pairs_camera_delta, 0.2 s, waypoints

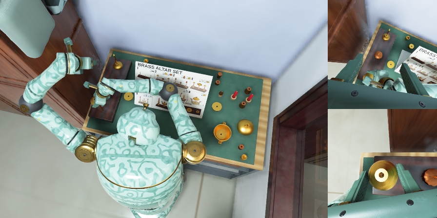R -370 -47 1349, -51 29 81, 0 -94 34, 57. L -349 -208 1115, 4 -20 98, 100 3 -4, 75. Base. Camera 1444, -2 -35 -94

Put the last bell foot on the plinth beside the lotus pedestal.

R: position x=+1 y=+4 z=+8 rotation rx=-0.1 ry=+0.0 rz=+0.0 grip=-10 | L: position x=+0 y=+0 z=+0
